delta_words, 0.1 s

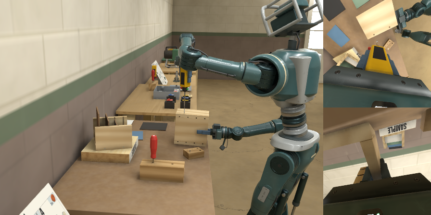R 215 593 1753, -99 -2 12, -12 0 -99, 18. L 129 303 1734, 1 100 -1, 70 -1 -72, 42. Base. Camera 680, 0 25 97, 100 -1 0

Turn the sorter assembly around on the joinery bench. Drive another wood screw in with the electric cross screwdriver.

R up 3 near 1 tipaway 1 tipleft 1 close 18 L left 10 down 2 away 26 tipaway 0 close 10 B500500500
